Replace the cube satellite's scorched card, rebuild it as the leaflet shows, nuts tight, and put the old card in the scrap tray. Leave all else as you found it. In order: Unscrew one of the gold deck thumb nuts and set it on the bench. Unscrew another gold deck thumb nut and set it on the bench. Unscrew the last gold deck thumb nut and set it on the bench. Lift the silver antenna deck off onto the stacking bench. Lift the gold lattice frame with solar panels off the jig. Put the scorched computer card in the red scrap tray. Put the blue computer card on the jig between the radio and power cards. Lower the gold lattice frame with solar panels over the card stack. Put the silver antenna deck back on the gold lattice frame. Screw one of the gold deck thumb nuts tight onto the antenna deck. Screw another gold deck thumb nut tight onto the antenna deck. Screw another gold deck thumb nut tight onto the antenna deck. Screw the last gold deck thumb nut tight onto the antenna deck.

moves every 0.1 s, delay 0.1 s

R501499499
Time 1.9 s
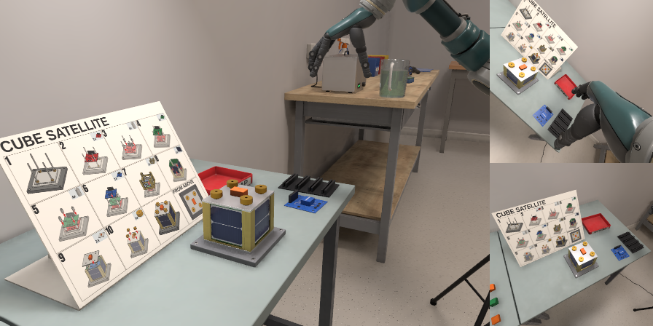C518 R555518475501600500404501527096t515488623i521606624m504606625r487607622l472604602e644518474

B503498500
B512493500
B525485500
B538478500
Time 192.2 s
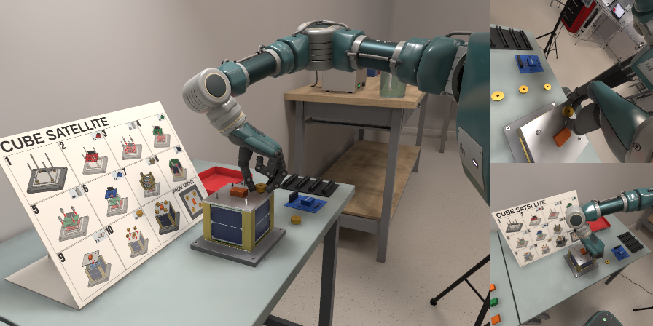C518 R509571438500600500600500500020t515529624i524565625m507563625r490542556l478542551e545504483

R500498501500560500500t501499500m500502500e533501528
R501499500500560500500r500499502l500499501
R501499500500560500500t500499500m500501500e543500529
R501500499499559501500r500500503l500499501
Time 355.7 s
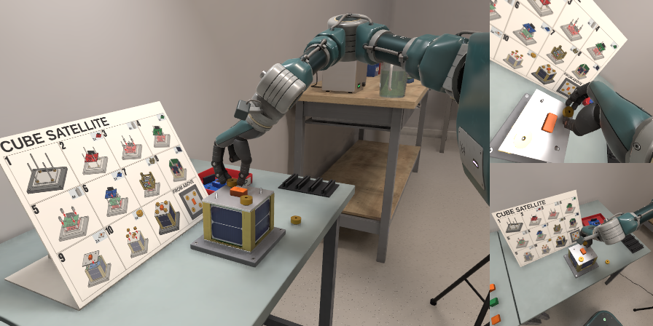C518 R495571446501600500412500548023t514528624i524567626m506566625r491542557l478542552e564499497

R501500500500452501500i500499500
R500499500499456501500e529500511
R500499499499460500500e519495506
R500499499500462500500
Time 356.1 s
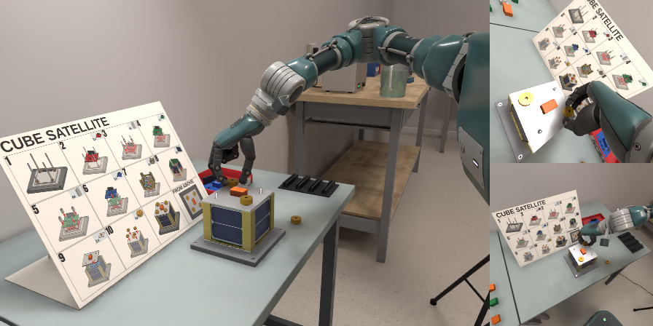C518 R495571447501600501401501485023t514528624i524566625m506566625r491542557l478542552e578501504

R500500500500465501500t500499500m500501500r499499502l501498502
R500500500499466501500
R500501500500465500500
R500501499500465500500t501503500i500497500m500497500r500500508l500499506
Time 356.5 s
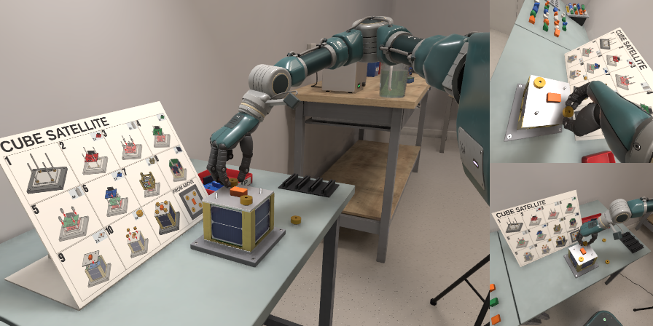C518 R495571447500600500420500440024t514528624i524566625m506567625r490541559l479540554e581501505

R500501498500473500500t501505500i500495500m500495500
R501501498500483500500i500495500m500495500r500500505
R501501498500492500500t500502499i499498499m500499499
Rt501507498i499496499m500498499r500500498l501500499
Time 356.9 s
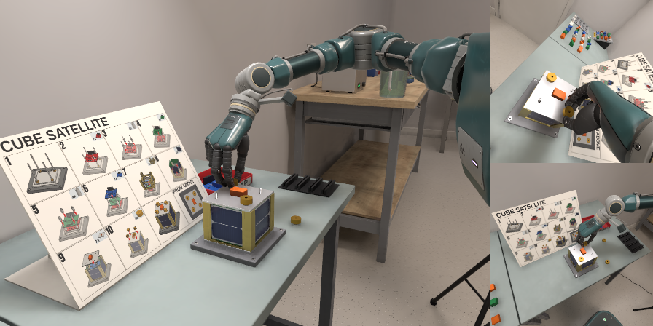C518 R495571447500600500444500417018t515530625i524563626m506563626r490540566l478539559e577505504

Rt501513496i499494498m500496498r500500497l501500497
Rt501514496i499493498r500500497
Rt501514496i499492498m500495498r500500497l501500497
R501500499500507500500r500500497
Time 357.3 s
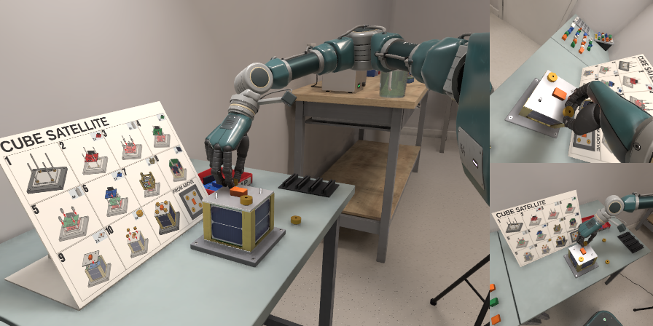C518 R495572447500600500445500417017t515531624i524563625m506562625r490540563l479539556e577506504

R501500499500520500500r500500497l500500498
R502500499500530500500r500500497l500500498
R502499499500534500500
R502500498501535500500t504513496m500494498r500501497l500501498
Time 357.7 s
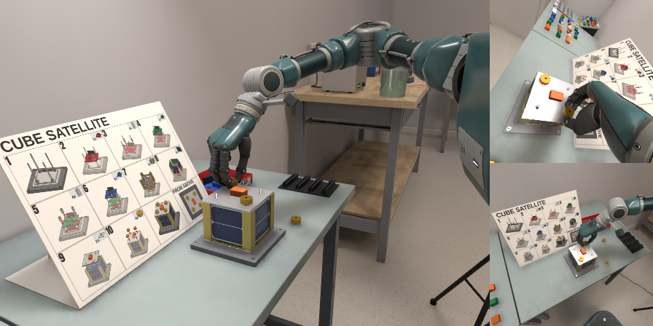C518 R495572447501600500423500436016t513531624i524563626m506563625r490540559l479539554e580503505

R502500498501536500500
R502500498500537500500
R501500498500538500500r500501499l500501499
R501500498500542500500
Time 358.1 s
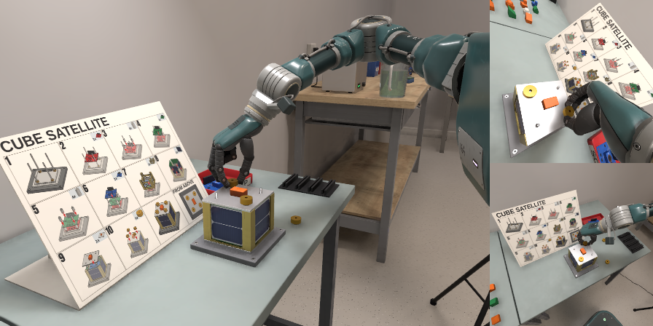C518 R495572447500600500402500481016t514532624i525563626m506563625r490541557l479540552e580500504

R501500497501548500500
R501500497501553499500i498491497r499501499e459494481
R500500497501554499500
R500499497501555500500
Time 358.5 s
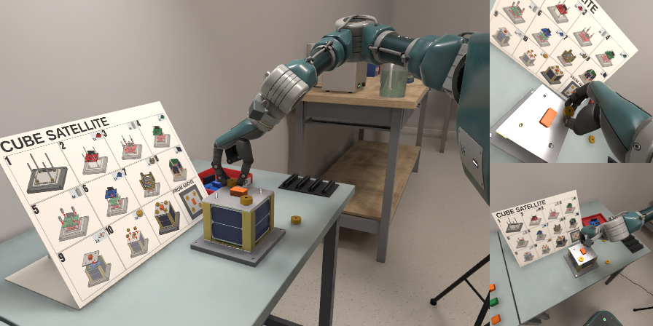C518 R495572447500600500412500547016t514532624i524563626m506563625r490542556l478541551e569500500

R501499497501555500500e454500468
R501499497500551499500
R501499497500544499500t504512497i498493498m499495498r500501500
R501499497500521499500t502506499i499496499m500497499
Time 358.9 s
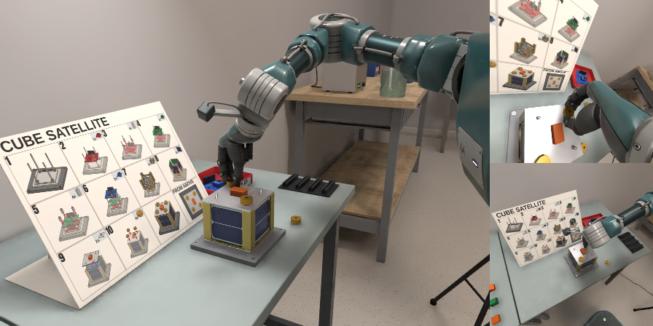C518 R495571447499600500465500594016t514531624i524563626m506562625r490542556l478541551e552499489

R501498498501491499500t499500500i501500500m501500500r500499500
R501498499500467499500t500499500i501500500m501501500r500499500e521493517
R501498499500455499500t500498500i500501500m500501500
R501498499500450500500t500498500i499502500m500502500
